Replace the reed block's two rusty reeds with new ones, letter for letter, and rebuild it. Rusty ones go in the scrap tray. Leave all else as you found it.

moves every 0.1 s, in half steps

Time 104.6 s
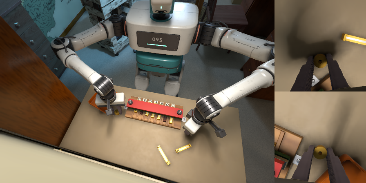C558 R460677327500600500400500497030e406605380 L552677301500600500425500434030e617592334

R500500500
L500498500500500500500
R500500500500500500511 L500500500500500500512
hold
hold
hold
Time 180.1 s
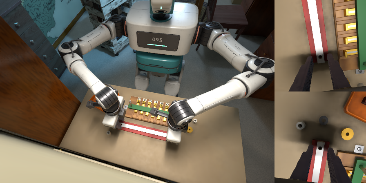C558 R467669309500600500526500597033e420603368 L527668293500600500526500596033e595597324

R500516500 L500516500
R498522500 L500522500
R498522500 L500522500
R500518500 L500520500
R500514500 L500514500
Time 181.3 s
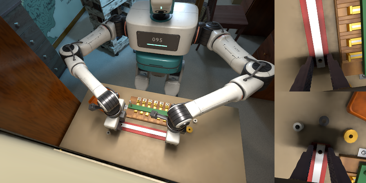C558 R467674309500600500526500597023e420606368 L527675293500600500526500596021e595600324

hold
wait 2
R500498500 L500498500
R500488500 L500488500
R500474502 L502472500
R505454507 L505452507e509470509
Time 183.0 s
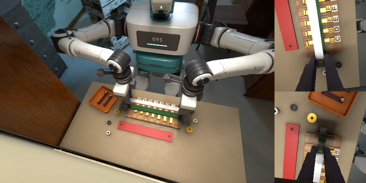C558 R480650333500600499526501596018e417591373 L540650316500600500527500596018e613588333

R501520504 L503518504
L500512500
hold
R500500500
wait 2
R498502500 L500502500
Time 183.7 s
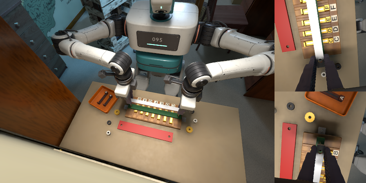C558 R480652333500600500526500596018e417593373 L540653317500600500526500596018e613589333

R498504500 L500504500
R498508500 L500508500
R500514500 L500512500
R500524500 L500524498
R500532500 L500532498
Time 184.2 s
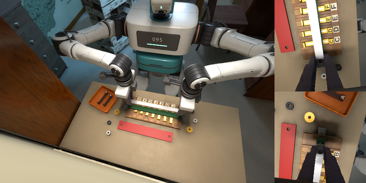C558 R480656333500600500526500596018e417594373 L540656317500600500527500596018e613590332

R500524500 L500524500
hold
hold
hold
R500514500 L500514500
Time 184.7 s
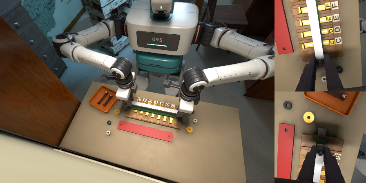C558 R480659333500600500526500596018e416596373 L540659317500600500526500596018e613592332

R500528500 L500528500
R500536500 L500536500
R500536500 L500536500e502510498
R500528500 L500528500e502504500
R500518500 L500516500
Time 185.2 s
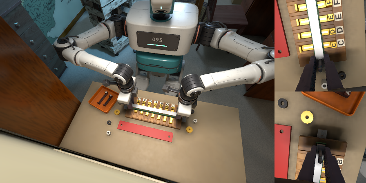C558 R480668333500600500526500596018e416600372 L540668317500600500526500596018e613595331

L500508500
hold
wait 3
R500500500500500500515 L500500500500500500515
hold
hold
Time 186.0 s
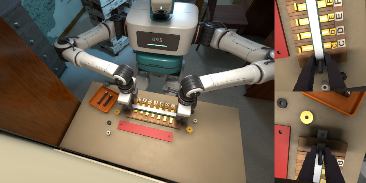C558 R480668333500600500526500596019e416601372 L540669317500600500527500596033e613595331

hold
hold
hold
R500494500 L500494500
R500482500 L500480500
R500464500e503476504 L500464500
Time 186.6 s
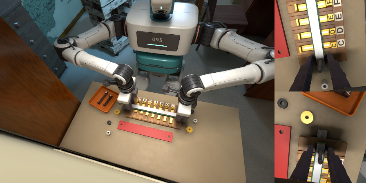C558 R480667333500600500526500596033e416600372 L540667317500600500527500596033e613594331

R500450500 L500452500
R500444500 L500444500
R500442500 L500440500
R488450486 L512456496
R465466459 L535482491
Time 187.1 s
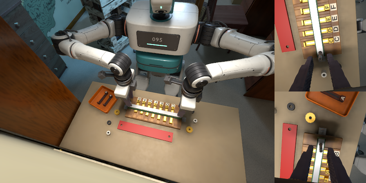C558 R479652332500600500526500596033e417593373 L541653317500600500527500596033e614589333

R448486439 L550506486
R441504432 L552520486
R441518430 L550528486
R441526430 L547532487
R443532432 L543534487e531516517
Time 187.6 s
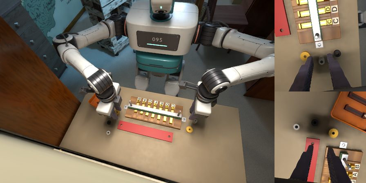C558 R464653314501600500526499596033e417596372 L554658313500600500527500596033e625595338

R445538434 L535532491
R451540443 L525528492
R460544453 L517528495
R473540468 L510524498
R487532482 L504516499
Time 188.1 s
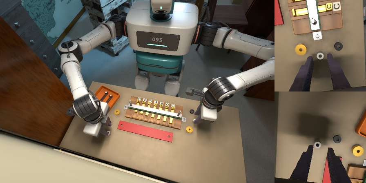C558 R452664300500600501526499596033e421602368 L561666311500600500527500596033e630598340

R495520493 L502508500
R498510498
L500502500
hold
hold
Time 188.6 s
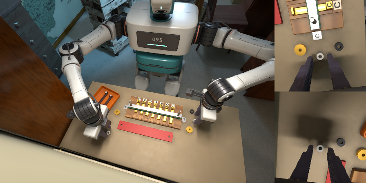C558 R451667299500600500526500596033e421604368 L561667311500600500527500596033e630599340

R502506500 L500506500
R502516500 L500516500
R500532500 L500532500
R500540500 L500540500
R500534500 L500534500
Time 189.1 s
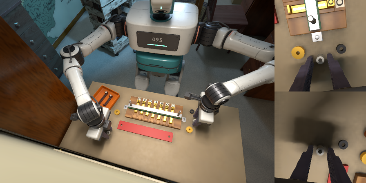C558 R451674299500600500526500596033e420607367 L561674311500600500527500596033e630601340

R500522500 L500522500
L500510500
R500504500
L500500500
hold
R500500500500500500467 L500500500500500500467
hold
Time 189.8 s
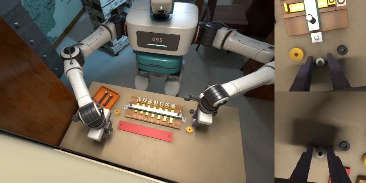C558 R451676299500600500526500596033e420608367 L561676311500600500526500596033e630602340

hold
hold
hold
hold
R500498500 L500498498
R500488500e502486500 L500488498
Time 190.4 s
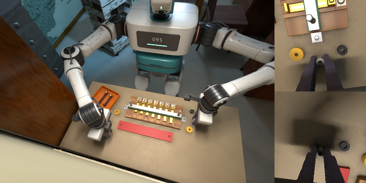C558 R451676299500600500526500596018e420608367 L561676311500600500526500596017e630602340

R500474502 L498476500
R510452513 L496462503
R522436525 L490450503e494474501
R535432543 L479440505
R547436557 L469438509
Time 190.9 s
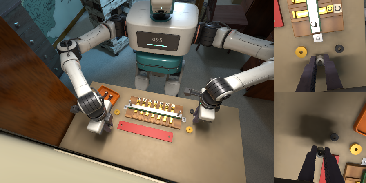C558 R456663304500600499526501596018e418601370 L559665312500600500526500596017e628597339

R557444566 L459442512
R559452570 L457448513
R559458570 L457456513
R559466568 L457464511
R554476561 L459472510
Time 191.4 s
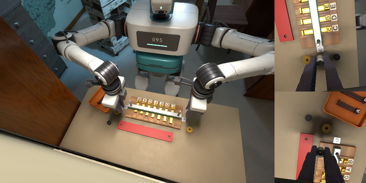C558 R472650323500600499526501596018e417593373 L547651315500600500526500596017e619590335

R545488554 L461482510
R535500543 L469496509e479486493
R525512531 L479508505
R515518516 L490516502
R505518503 L496518501
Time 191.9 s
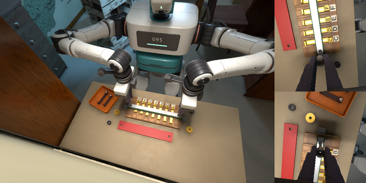C558 R480650333500600500526500596018e417592373 L540651317500600500526500596017e613588333

hold
R500502500
R500500500
hold
L500502500
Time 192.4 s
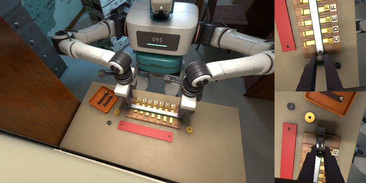C558 R480652333500600500526500596018e417593373 L540652317500600500526500596017e613588333

R500502498 L500504500
R500506498 L500506500
R500510500 L502508500
R500514500 L502512500
R500522500 L500522500
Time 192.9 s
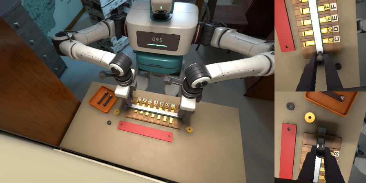C558 R480654333500600500526500596018e417594373 L540654317500600500527500596017e613589333

R500532500 L498532500
R500544500e498512498 L500544500
R500548500 L500548500
R500538500 L500538500
R500524500 L500524500
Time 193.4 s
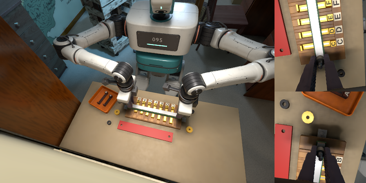C558 R480665333500600500526500596018e416598372 L540665317500600500526500596017e613594331

R500510500 L500510500
hold
hold
R500500500500500500540 L500502500500500500540
R500500500500500500540 L500502500500500500540
R500500500500500500540 L500502500500500500540
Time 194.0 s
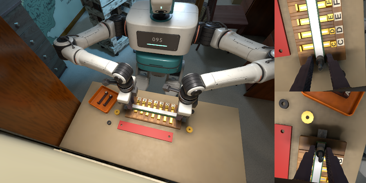C558 R480666333500600500526500596037e416599372 L540666317500600500526500596043e614595331

R500500500500500500534 L500500500500500500528
hold
hold
R500496500 L500496500
R500480500 L500480500
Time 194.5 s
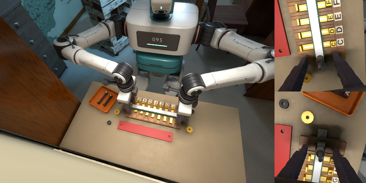C558 R480665333500600500526500596060e416598372 L540665317500600500526500596060e614594331

R500460500 L500460500
R500440500 L500440500
R497432494 L497432494e493466509
R483446468 L481446469
R467470440 L467470440
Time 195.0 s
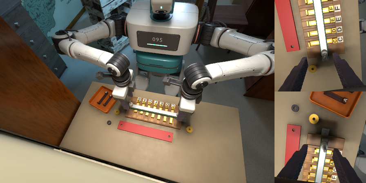C558 R478650328500600500526500596060e417593373 L537650312500600500526500596060e611588332

R458498425 L458500425
R460522425 L458522424
R464546435 L463544433
R469564446 L469562444
R480568463 L478570463
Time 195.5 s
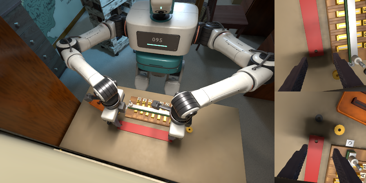C558 R468661311500600501526499596060e420598369 L527660295500600501526499596060e596593326

R489564479 L489566479
R495550491 L497552490e495516495
R499534496 L499534496
R500518500 L500516500
L500506500
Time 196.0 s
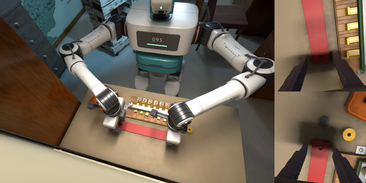C558 R467671309500600500526500596060e420604368 L527670293500600500527500596060e594597324

hold
hold
R500506500 L500508502
R498514502 L500516502
R498522502 L500522500
R500526500 L500524500
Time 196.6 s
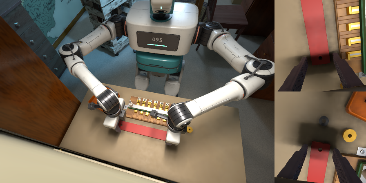C558 R467673309500600500526500596060e420605368 L527673293500600500526500596060e594599324

R500522500 L500522500
R500514500e500500500 L500514500
R500506500 L500506500
hold
hold
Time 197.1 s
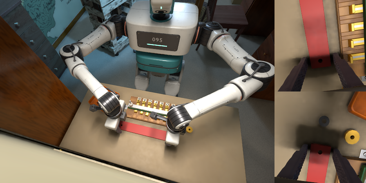C558 R467677309500600500526500596060e420606368 L526677293500600500526500596060e594600324

hold
R500500500500500500460 L500500500500500500460
R500500500500500500460 L500500500500500500460
R500500500500500500460 L500500500500500500460
hold
R500500500500500500460 L500500500500500500460
R500500500500500500490 L500500500500500500490
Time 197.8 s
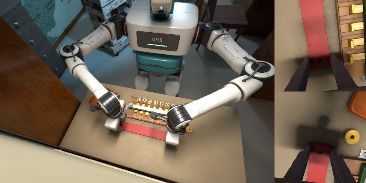C558 R467677309500600500526500596046e420606368 L526677293500600500526500596045e594600324

R500494500500500500490 L500494500500500500490
R500482500500500500490 L500482500500500500490
R503460504 L503460504
R505436509 L505436509
R512420523 L514420522
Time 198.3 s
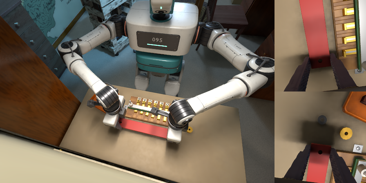C558 R468666311500600500526500596046e420602368 L527666294500600500526500596045e595597325

R522414539 L522414539
R529418554 L531420554
R534430564 L534430564
R536450565 L536450565e546470525
R534470564 L536470563
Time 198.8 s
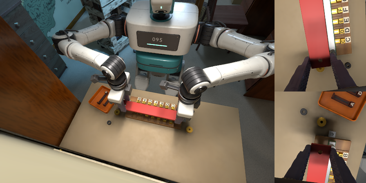C558 R476648326500600499526501596046e418592372 L536648310500600499526501596045e607587331

R528492552 L530494552
R520518535 L520518535
R511528519 L511528519
R503526508 L505526507
R500516502 L502516502
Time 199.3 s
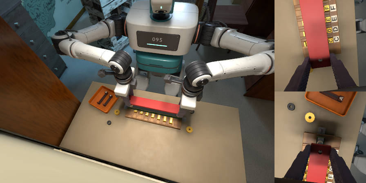C558 R480652333500600500526500596046e417593373 L540652317500600500526500596045e613588333

R500508500e500496502 L500508500
hold
hold
hold
R500502500 L500502500
R500504500 L500504500
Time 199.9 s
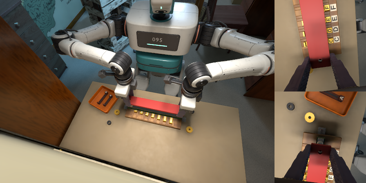C558 R480653333500600500526500596046e417592373 L540653317500600500526500596045e613589333

R500508500 L500510500
R500514498 L500514500
R500524498 L500524500
R500532500 L500532500
R500522500 L500524500
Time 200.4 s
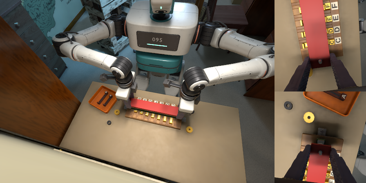C558 R480659333500600500526500596046e417595373 L540659317500600500526500596045e613591332

R500508500
hold
hold
R500508500 L500508500
R500516500 L500516500
R500512500 L500512500
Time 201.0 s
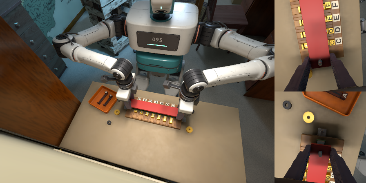C558 R480660333500600500526500596046e416596373 L540660317500600500526500596045e613593332

L500504500
hold
hold
R500500500500500500510 L500500500500500500510
R500500500500500500509 L500500500500500500509
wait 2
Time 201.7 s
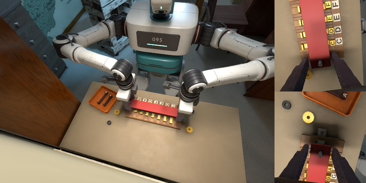C558 R480661333500600500526500596054e416597373 L540661317500600500526500596055e613593332

R500494500 L500494500
R500484500 L500484500
R500470500 L500468500
R500454500 L500454500e499476508
R482454489500492500500 L515456506500490500500
